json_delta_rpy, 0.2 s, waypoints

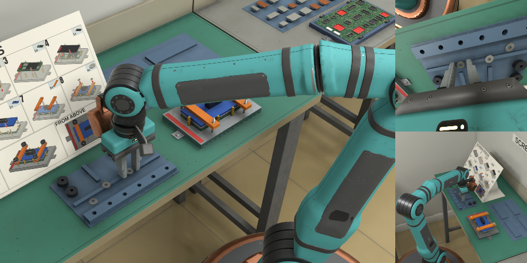R 337 294 20, 0 0 -100, -14 99 0, 26. Camera -451 742 984, 57 -46 -68, -58 -81 6

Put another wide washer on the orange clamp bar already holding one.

{"arm": {"position": {"x": 0.0, "y": 0.0, "z": 0.3}, "rotation": {"roll": 0.0, "pitch": 0.2, "yaw": -0.5}, "grip": 0.11}}
